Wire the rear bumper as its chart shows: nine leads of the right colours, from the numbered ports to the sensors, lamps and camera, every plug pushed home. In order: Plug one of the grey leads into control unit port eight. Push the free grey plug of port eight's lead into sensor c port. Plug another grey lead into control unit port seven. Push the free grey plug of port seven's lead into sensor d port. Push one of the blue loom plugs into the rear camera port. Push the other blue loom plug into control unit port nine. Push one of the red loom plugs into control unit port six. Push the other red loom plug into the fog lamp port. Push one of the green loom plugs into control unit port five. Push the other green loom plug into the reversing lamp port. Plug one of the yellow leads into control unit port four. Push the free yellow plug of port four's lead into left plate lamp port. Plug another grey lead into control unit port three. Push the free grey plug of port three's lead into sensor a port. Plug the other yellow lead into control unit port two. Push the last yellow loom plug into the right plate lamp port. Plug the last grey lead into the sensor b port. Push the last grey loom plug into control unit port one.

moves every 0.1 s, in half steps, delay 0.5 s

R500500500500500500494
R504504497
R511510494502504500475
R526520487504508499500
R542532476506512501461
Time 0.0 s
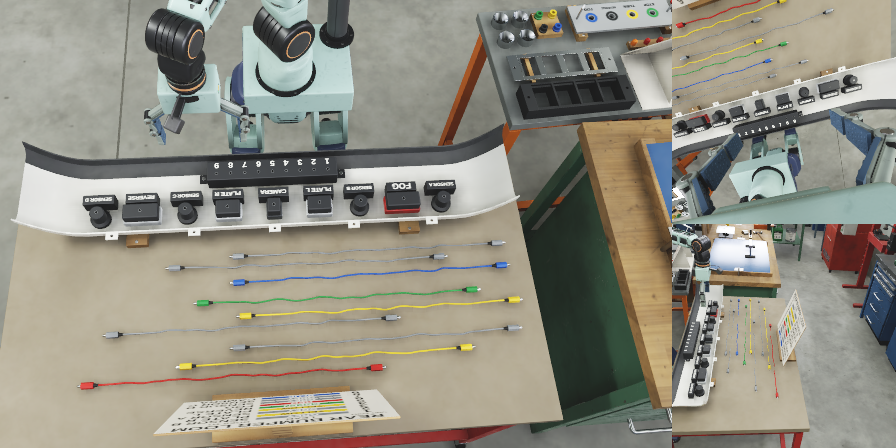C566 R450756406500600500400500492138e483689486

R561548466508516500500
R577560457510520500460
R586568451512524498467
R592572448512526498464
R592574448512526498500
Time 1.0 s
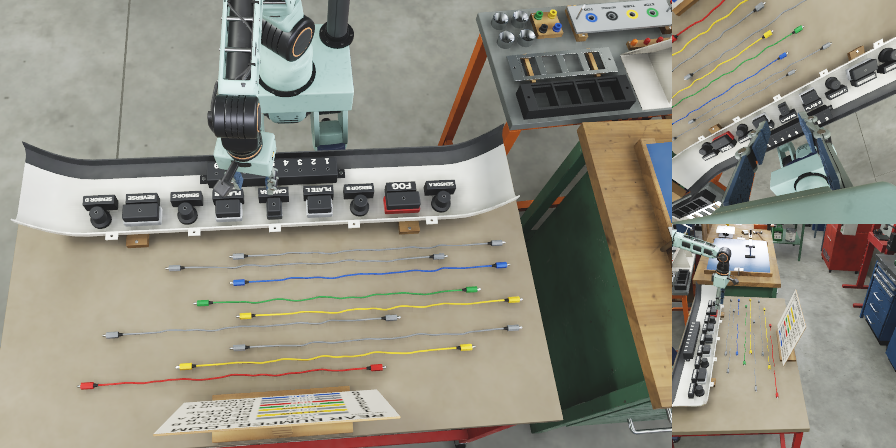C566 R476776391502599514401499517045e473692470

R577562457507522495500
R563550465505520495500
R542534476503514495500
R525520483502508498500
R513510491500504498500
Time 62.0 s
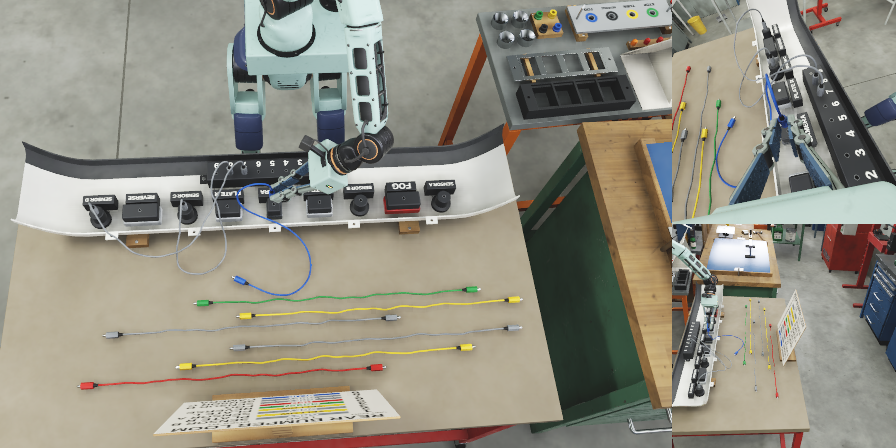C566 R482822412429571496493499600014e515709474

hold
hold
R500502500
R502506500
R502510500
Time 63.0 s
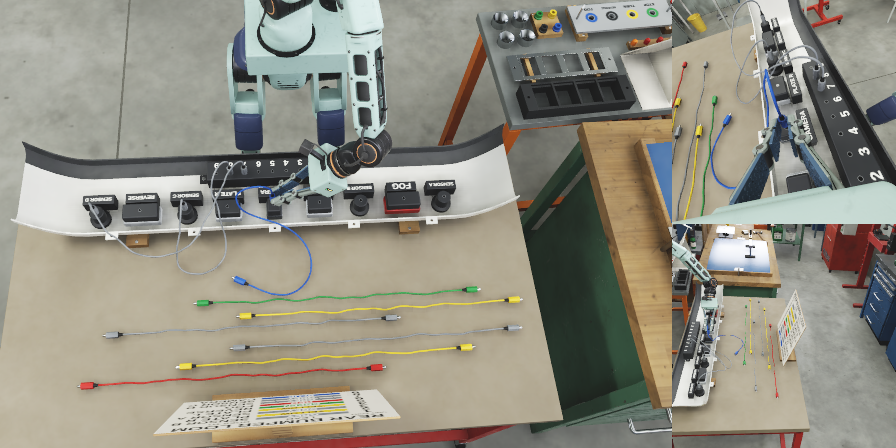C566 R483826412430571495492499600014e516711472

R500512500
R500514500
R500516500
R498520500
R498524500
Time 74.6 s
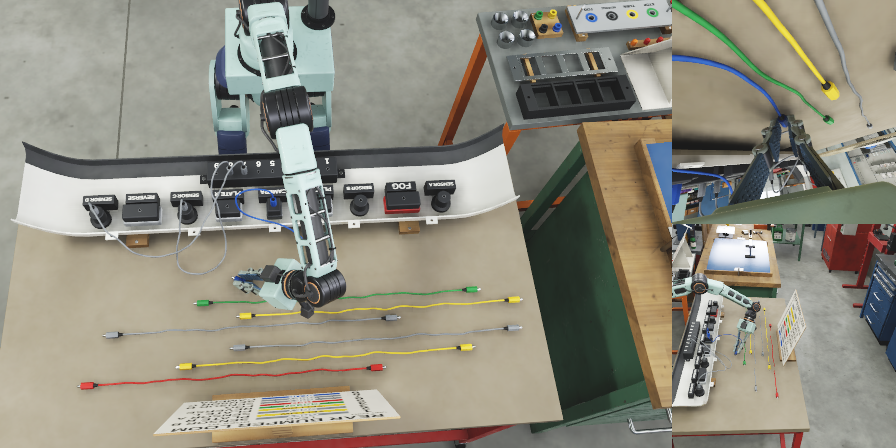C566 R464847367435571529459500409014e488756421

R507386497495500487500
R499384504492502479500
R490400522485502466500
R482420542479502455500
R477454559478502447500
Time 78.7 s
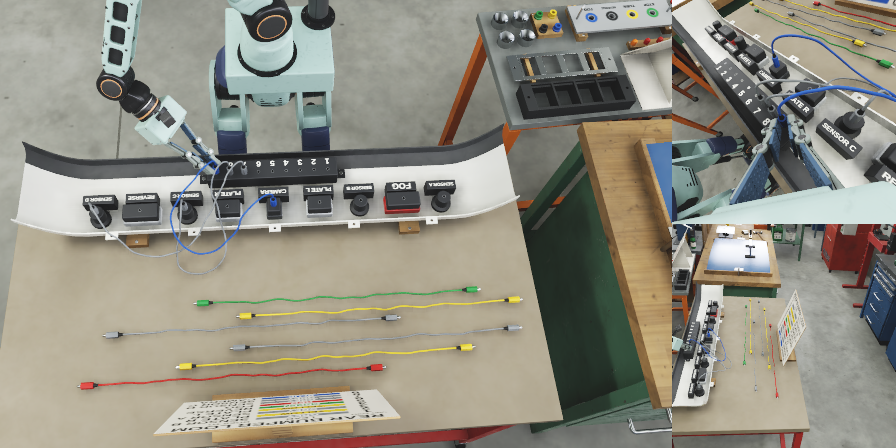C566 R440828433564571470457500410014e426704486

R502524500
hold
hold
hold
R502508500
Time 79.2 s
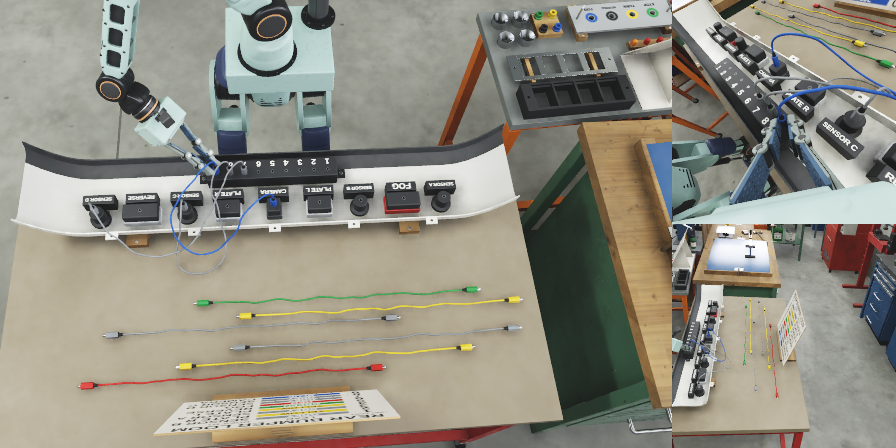C566 R440830433565569469457500410014e423706485

R502502500
R502500500
R502500500500500502510
R502500500500500500508
hold
hold
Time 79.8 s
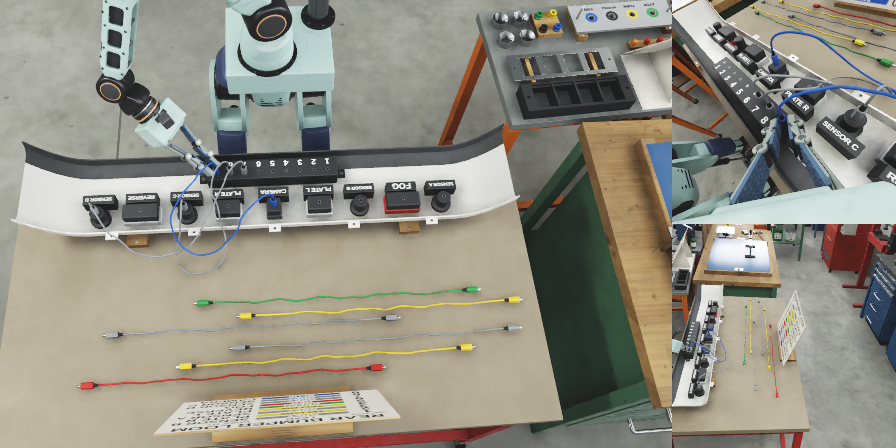C566 R440831433565569469457500410014e423706485

hold
hold
R493494503
R485484509
R474468513500500502500
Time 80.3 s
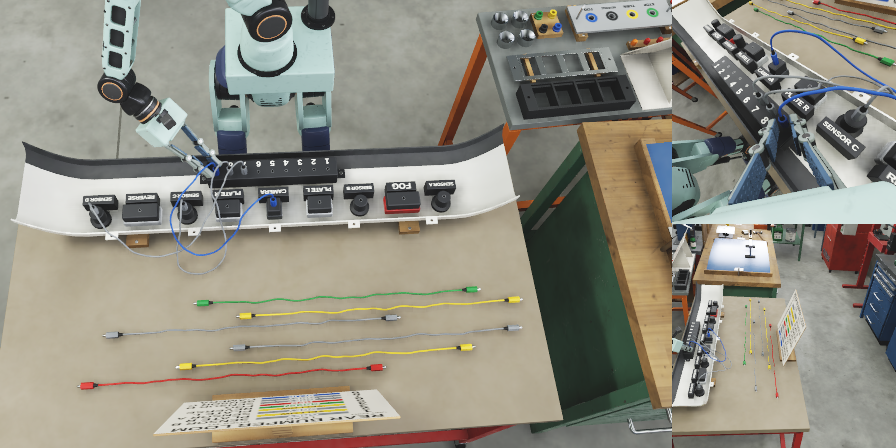C566 R440830433564570469457500410022e425705485

R464450515501498504500
R470428502506496509500
R478414480510494518507
R489434435514488530500
R494464395518484539509
R492482375517484546500
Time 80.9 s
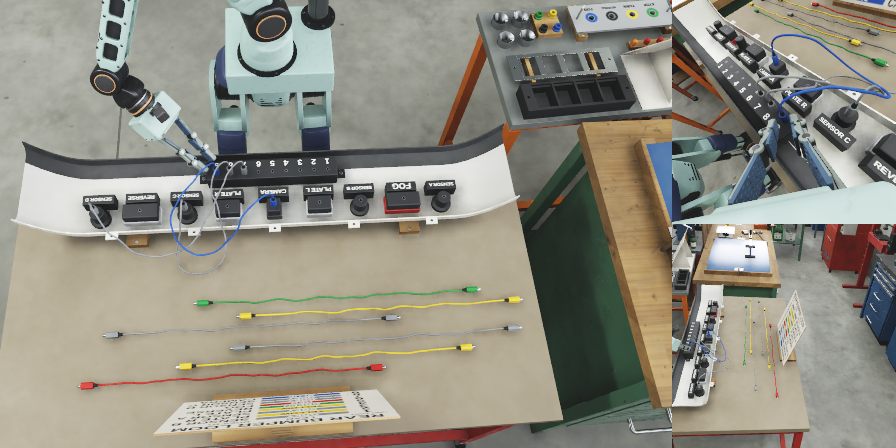C566 R436825435563571469457499410022e427703487

R496488383513484544500
R497490403510486539500
R497492419508490533500
R498496445505494524500
R498498470501496514500
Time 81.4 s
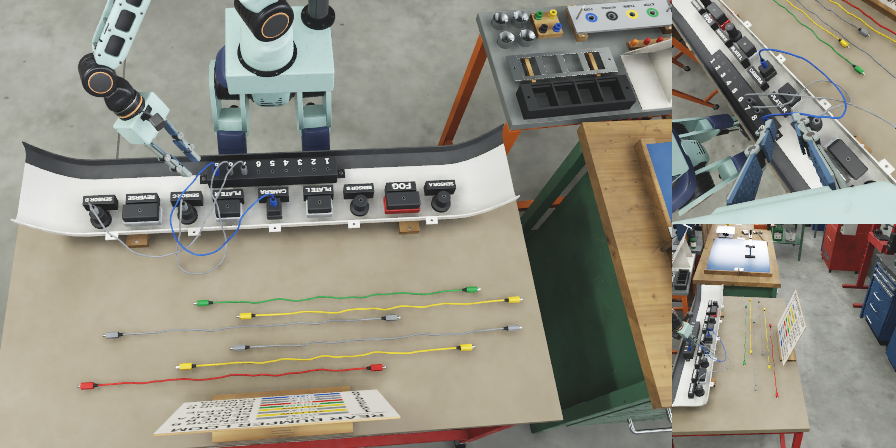C566 R431809420544588485466501406031e443696486

hold
R500500498
hold
R500500500500500500500
hold
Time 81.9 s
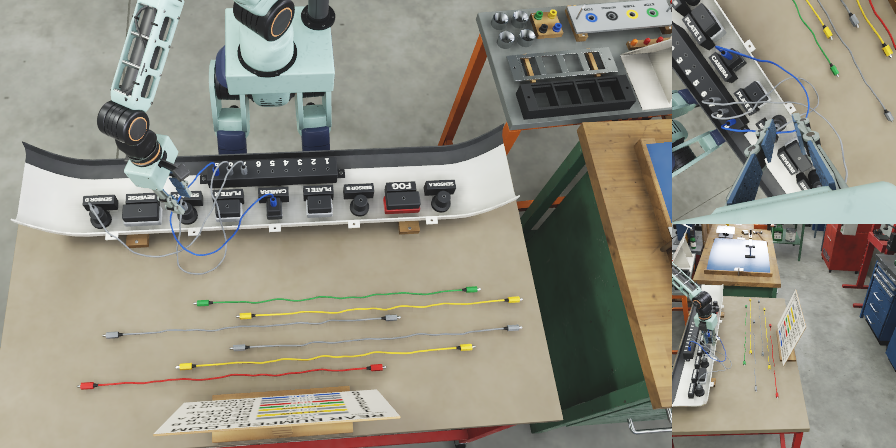C566 R430807398517599497476501403031e447699473

B502497500
B507491500
B512484500
B516478500
B519473500
B522469500
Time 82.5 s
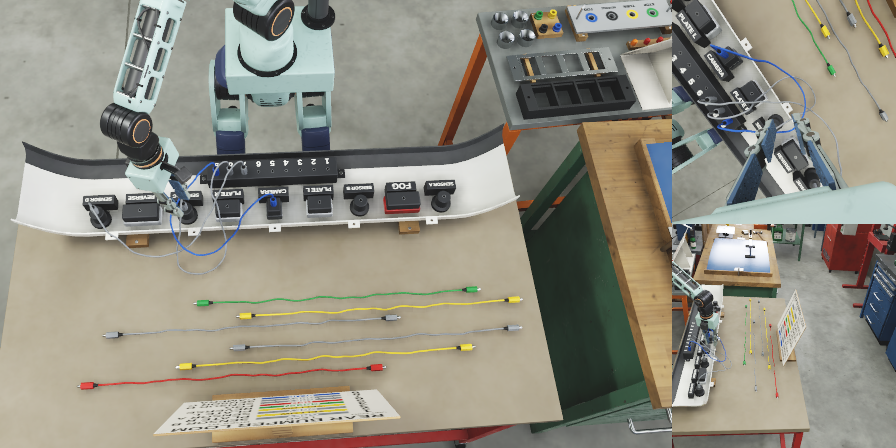C566 R430807397515599496476500403031e448699472

B524467500
B526466500
B525466500
B523468499
B521470499
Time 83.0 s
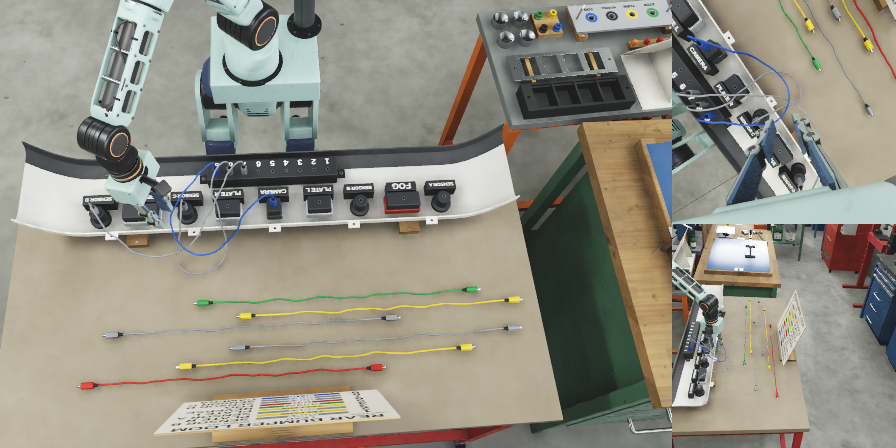C566 R418807387515599496476500403031e436699462

B518475500
B514481500
B510487500
B505493500
hold
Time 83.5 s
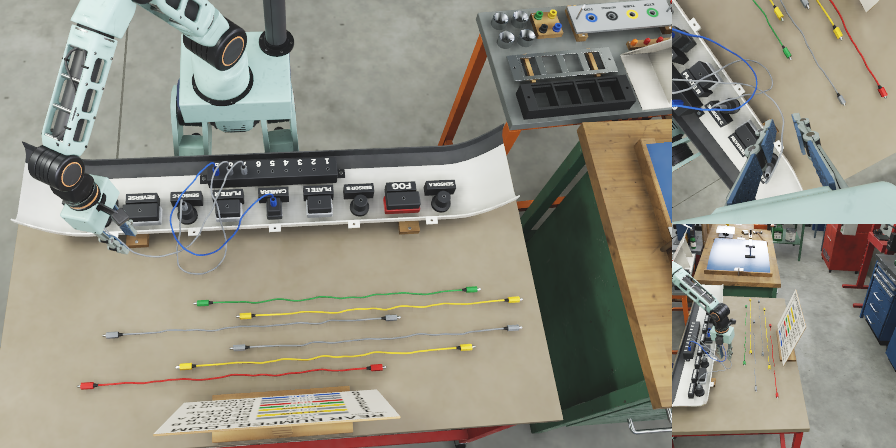C566 R400807373515599496476500403031e419699448

hold
hold
hold
hold
R500504490501498504500
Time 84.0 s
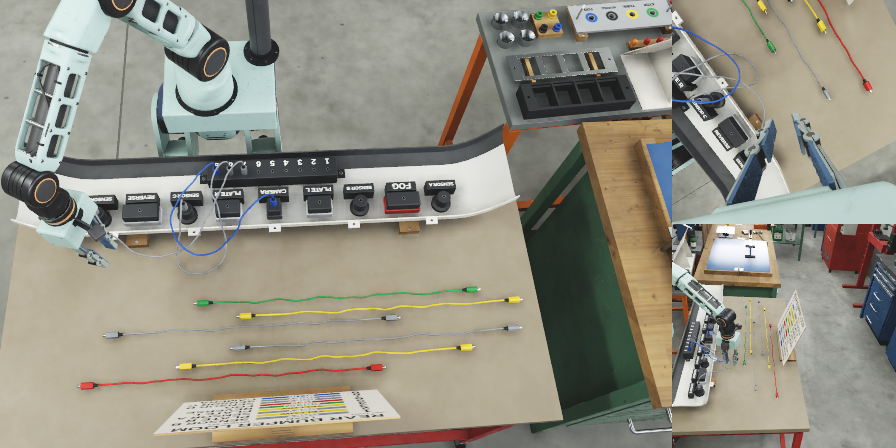C566 R394807367515599496476500403031e413699442

R499508476502496510500
R498518456504494520500
R496526436506492529500
R495534411508486539500
R493542391507484548500
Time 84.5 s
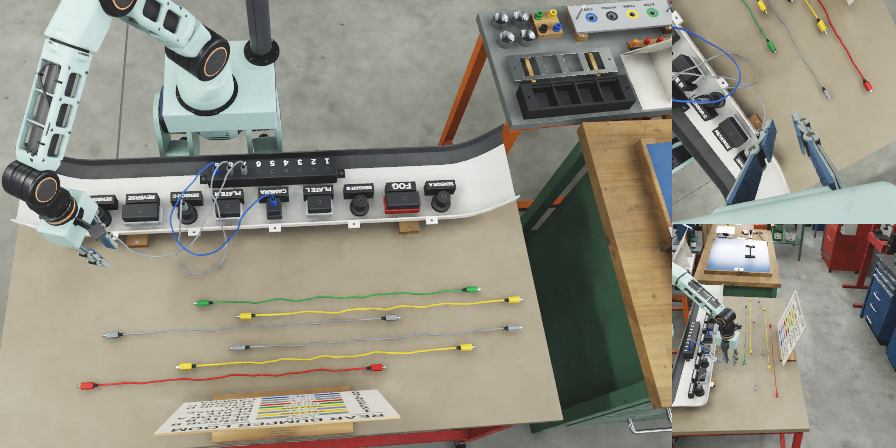C566 R394807367514599497477500403031e413699442

R493546381506484552500
R494548375502482555500
R494548375500482555500
R492548377500482553500
R493556389498482551500
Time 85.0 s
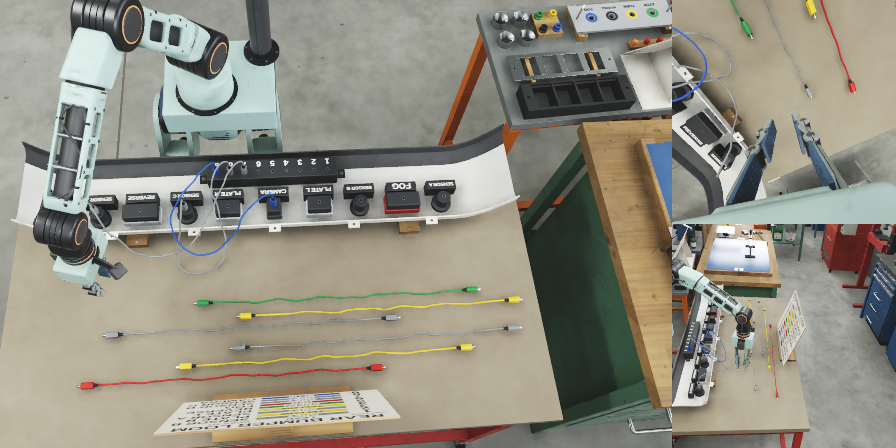C566 R393813350489599502485501401031e416705429

R491562410495484548500
R487568445496488531500
R482570479496494513500
R479552498
R486532501
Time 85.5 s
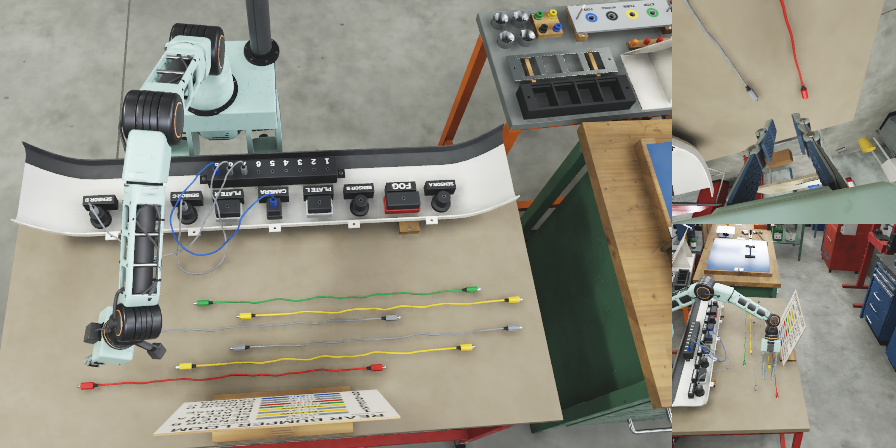C566 R391826317444583501500501400031e432732399

R494514499
hold
hold
hold
hold
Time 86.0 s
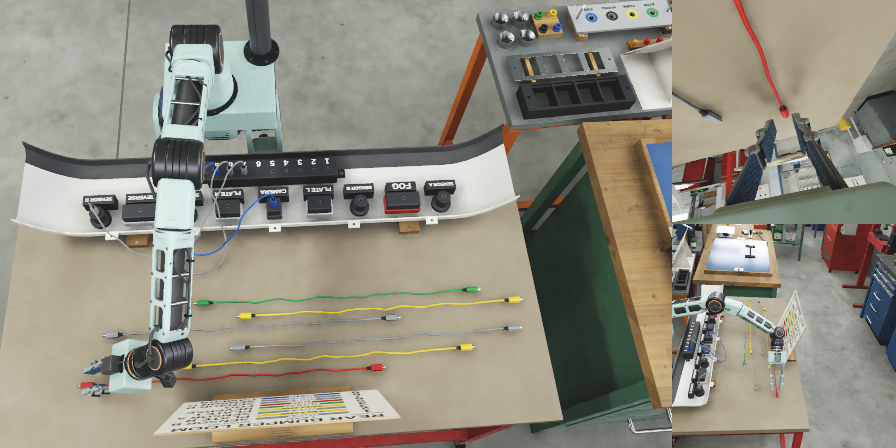C566 R387843307430571495507500400031e439755389

R500504498500500502496
R497506496500498502491
R495514495
R493516495500500500497
R493516497
R496510499
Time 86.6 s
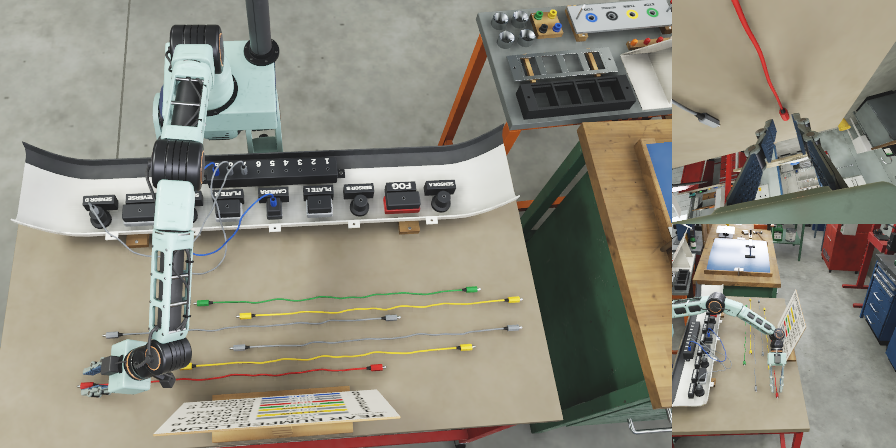C566 R387843307430571495507500400031e439755389

R498504500
hold
hold
hold
R500500500500500500479
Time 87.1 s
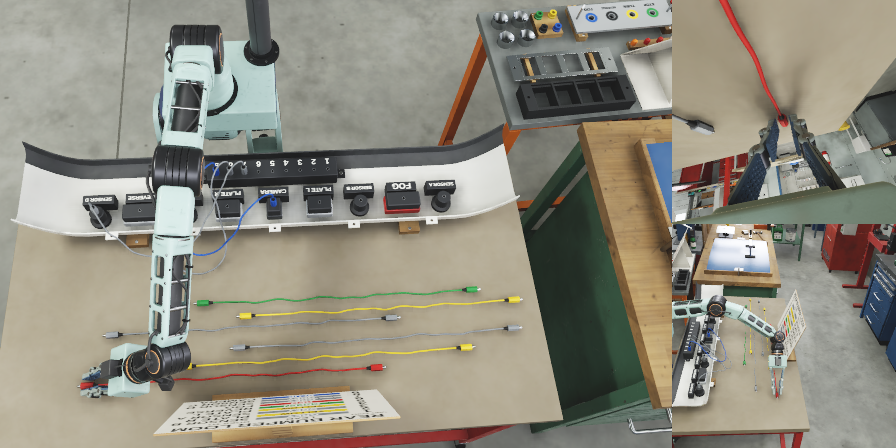C566 R385847306429570495507500400022e439759388

hold
hold
hold
hold
hold
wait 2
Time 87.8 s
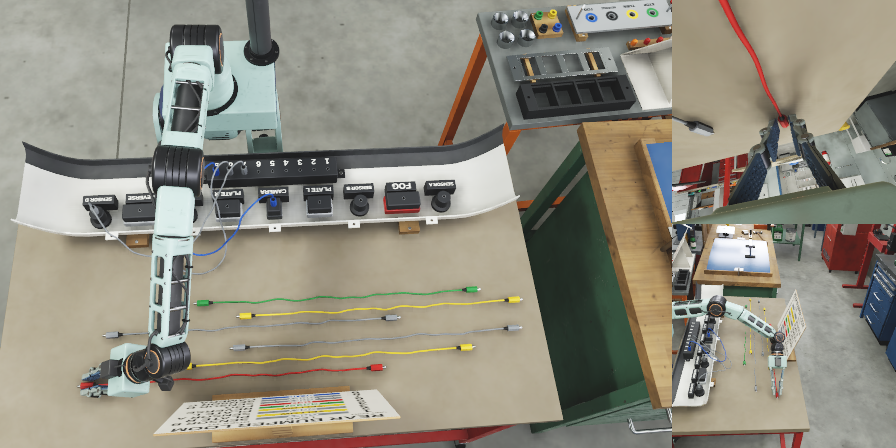C566 R385847306429570495507500400016e439759388

R504490499
R508478500
R516458501
R524442506502504498500
R538436525500518492500
R548442546499534486500
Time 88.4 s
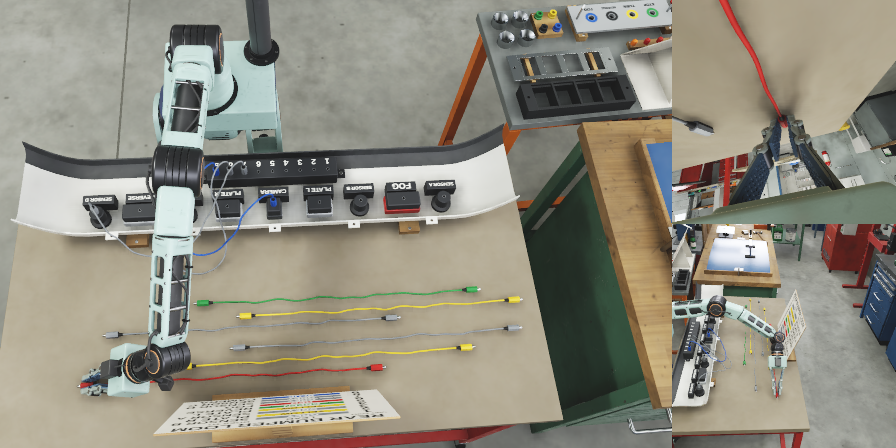C566 R385847306429570495507500400014e439759388

R555452561500548482500
R556464571498556478500
R559468574496560478500
R559470572494560479500
R562472569492560479500
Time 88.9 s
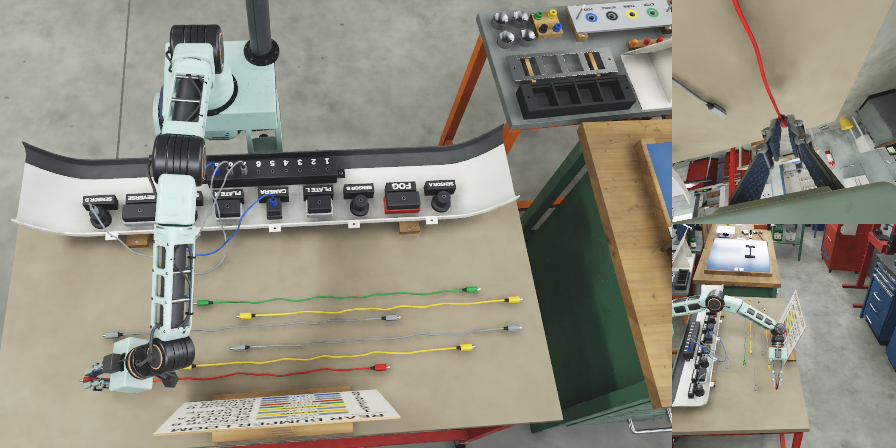C566 R392833310432573500499499400014e441749391

R562474569490560480500
R566476567486560482500
R570478566485562485500
R575480563485562487500
R577482560486562489500
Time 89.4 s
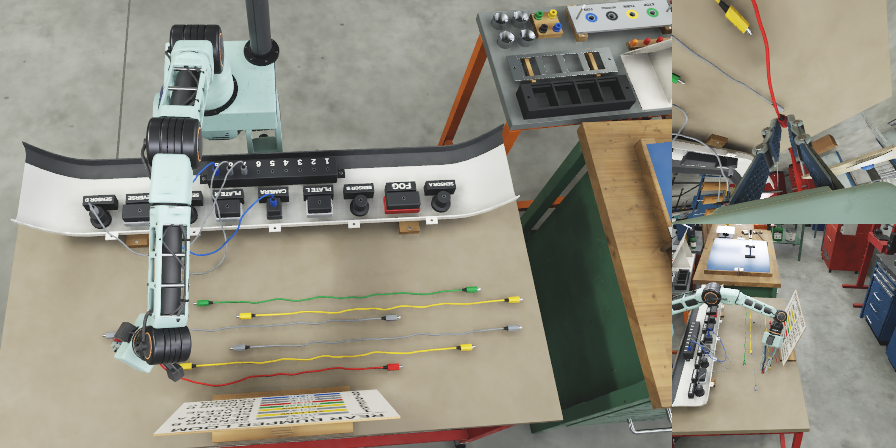C566 R409824329455585526449499414014e439739396

R579484558484562491500
R579486558482560493500
R580486556483560495500
R582488553483560497500
R581490551486558501500
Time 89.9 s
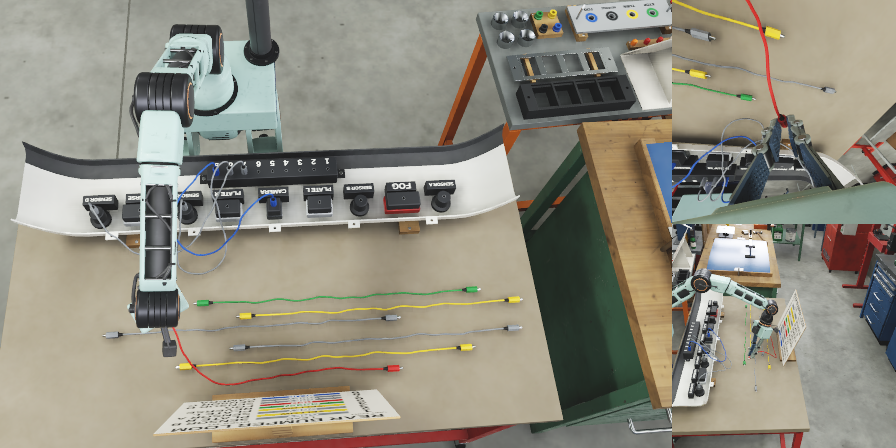C566 R425818345481593530414499449014e438723406

R586490553484560503500
R583492551484560503500
R580492554485558505500
R579492558483558509500
R573492561482558512500
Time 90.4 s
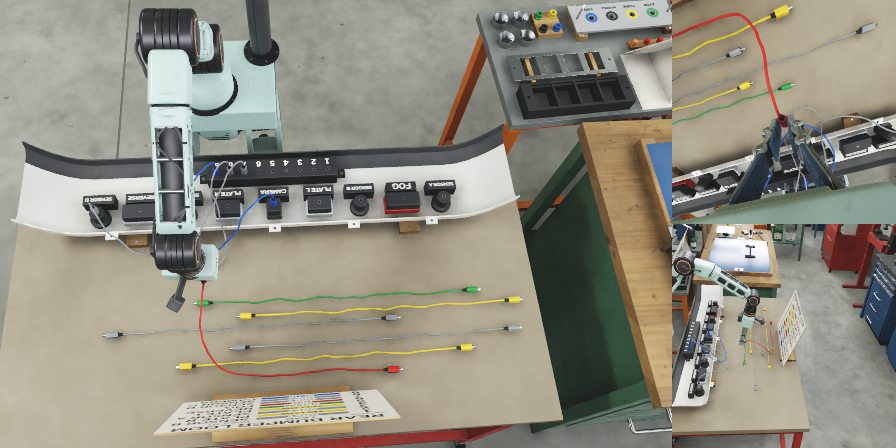C566 R447814360501598519400500504014e442705424

R564492565482558514500
R555494573485556517500
R547496583484554523500
R534498591483552530500
R510498602484548536500
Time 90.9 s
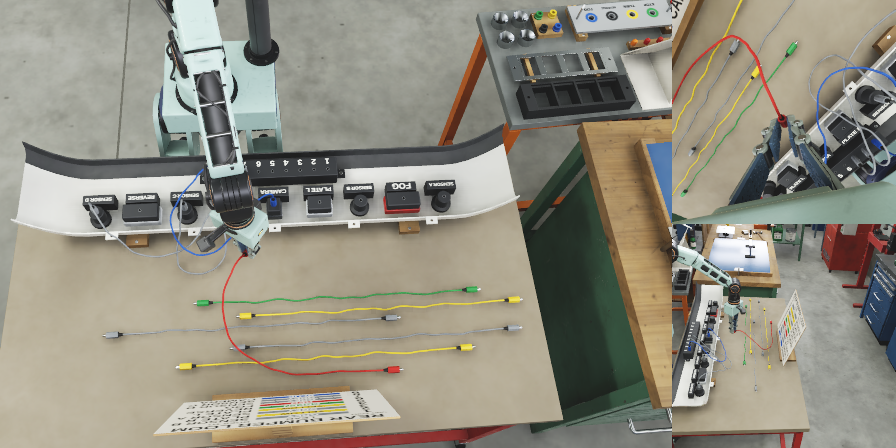C566 R470812375501600502417500556014e449695445

R486498609486542541500
R469500614486536545500
R458504618489532549500
R457516606494528544500
R463532591497524537500
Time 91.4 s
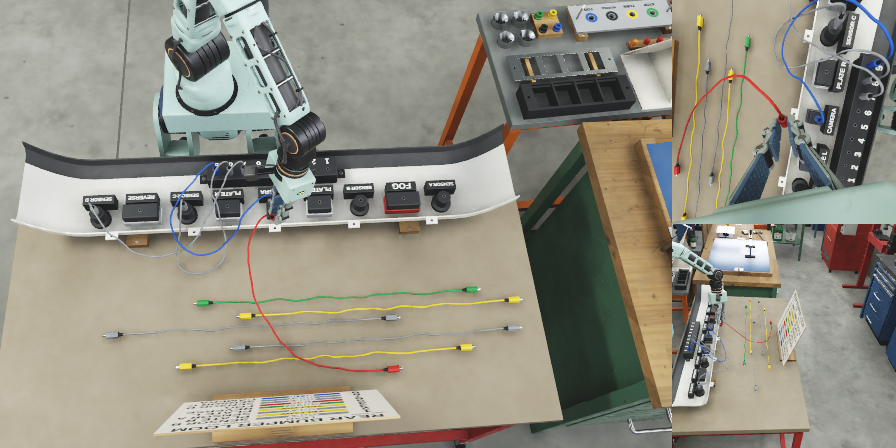C566 R483811397478597489456500590014e454692459

R478550553500514522500
R490560522502506510500
R499550504
R500532500500502498500
R500514500
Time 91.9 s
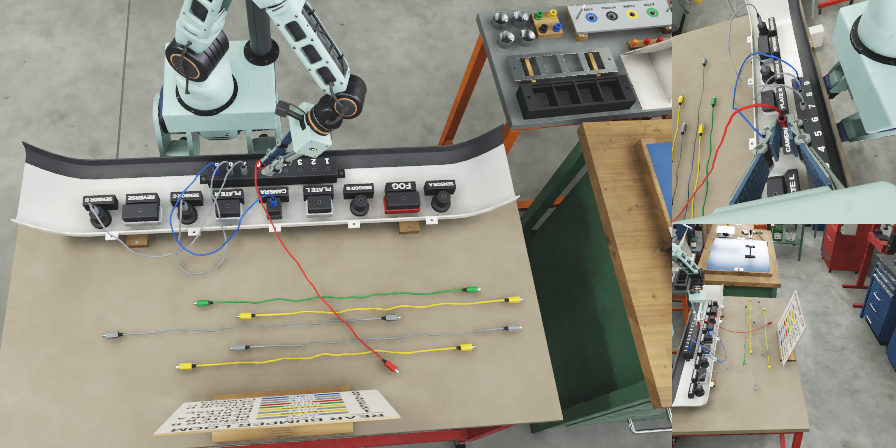C566 R474813429435576491487501599014e470696462

hold
hold
hold
hold
hold
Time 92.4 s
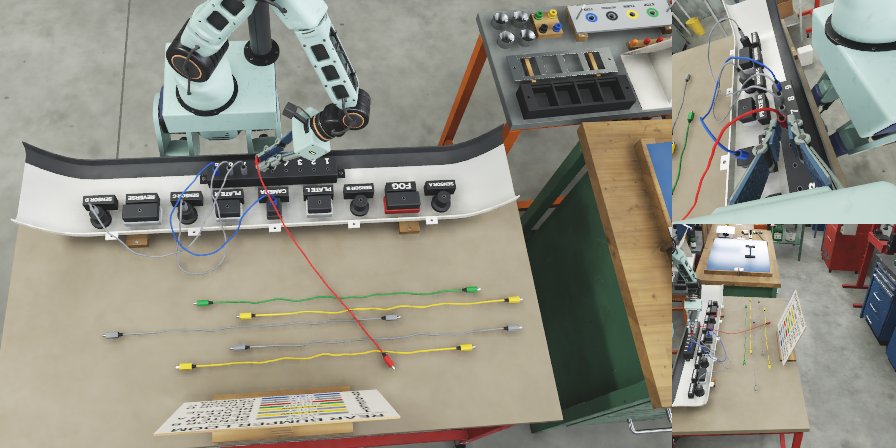C566 R472824434429570494492500600014e479702458

R500502500
R498506500
R498510500
R500510500
R500510500
R500510500
R500510500
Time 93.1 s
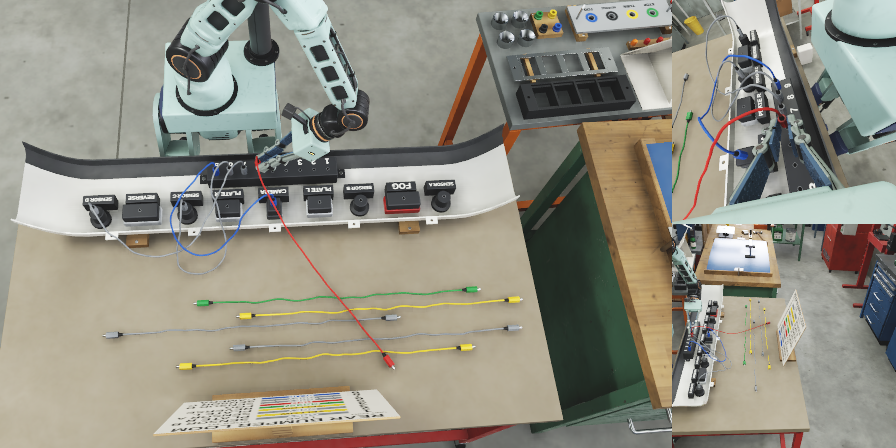C566 R472825434430571494492500600014e479702458

R500512500
R500512500
R500510500
R500512500
R500516500e506506489
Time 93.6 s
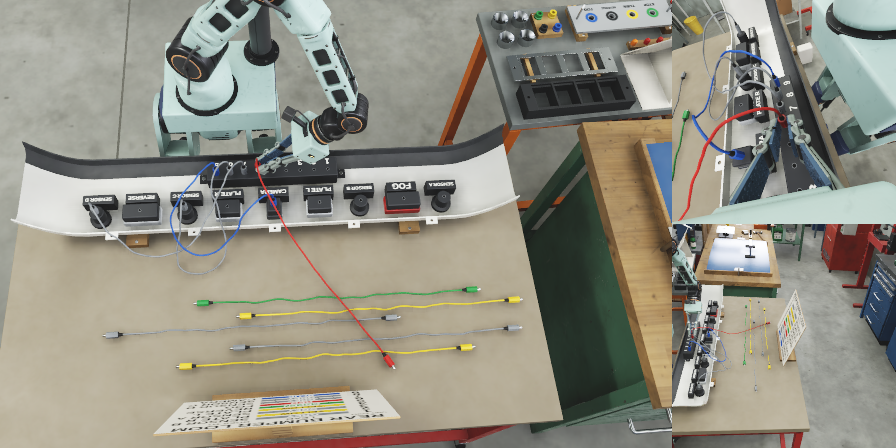C566 R472828434429571494492500600014e481703457

R500518500e506508487
R500520500
hold
hold
hold
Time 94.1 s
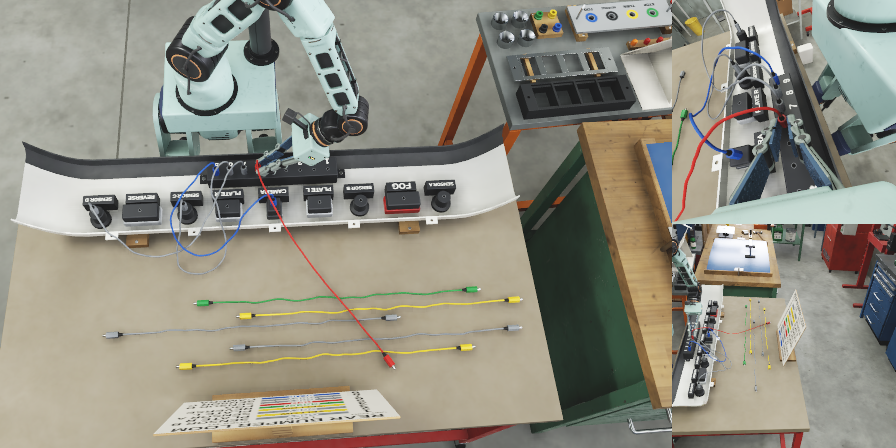C566 R472830434429570494492500600014e484705457

R500506500
R500500500
hold
R500500500500500498510
R500500500500500500508
hold
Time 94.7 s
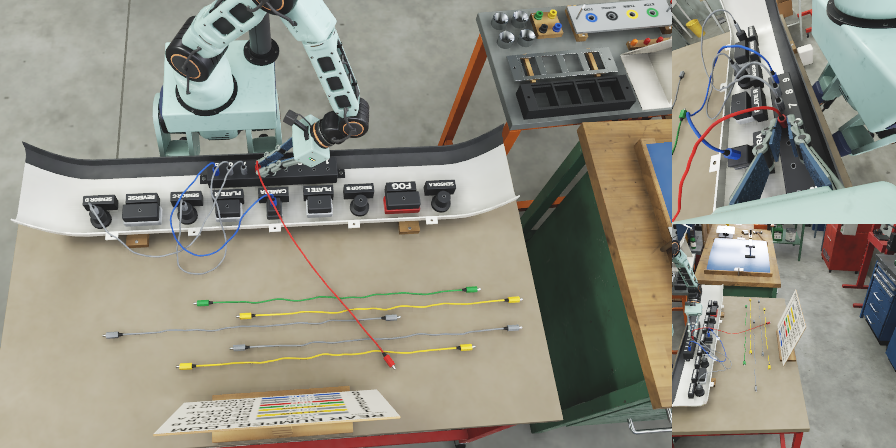C566 R472831434428569494492500600014e485706455

hold
hold
hold
hold
hold
R508492500
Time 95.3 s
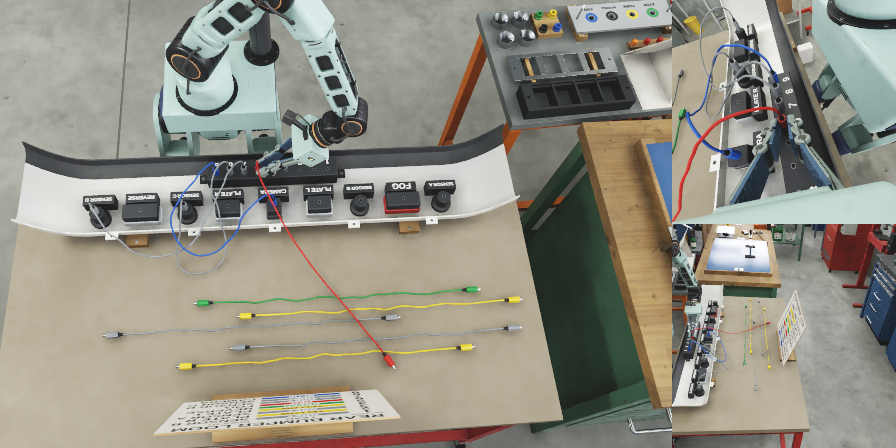C566 R472831434429570494492500600016e484705455

R518482500
R533468500500498498500
R545456491501494496503
R558446464502480489500
R565444434503464483504
R567440414506452478500
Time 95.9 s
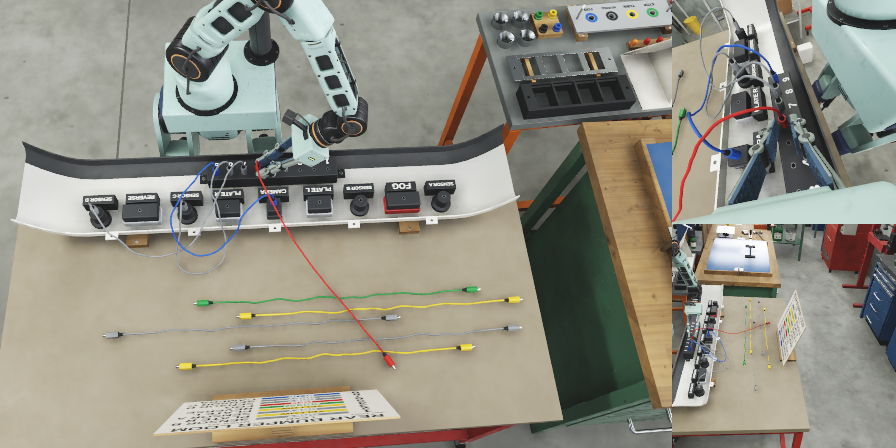C566 R473829434429570494492500600022e483704456

R563442406510446476500
R560448409512444477500
R555454416512444479503
R549462425514442479500
R540470435515440481500
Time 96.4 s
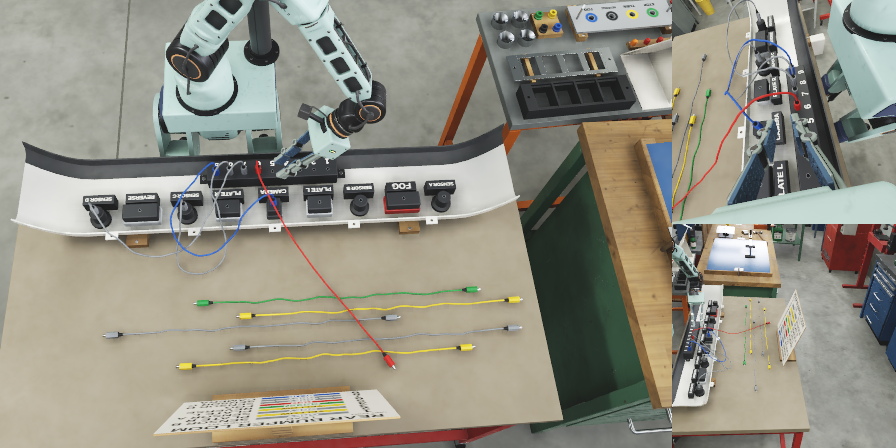C566 R488816424439578483472500596027e473698459

R532478447517440484500
R528486454518440488500
R523490459520438490500
R517494464521440492500
R515498471519440494500
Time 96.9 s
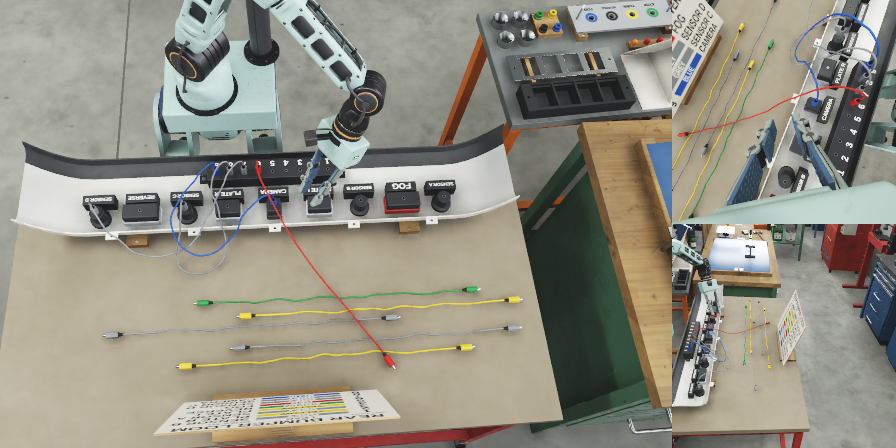C566 R502804403467590470431499573030e462694460

R511502473520440498500
R508504478520440500500
R508504478521438502500
R506506478520440506500
R506506478520440508500
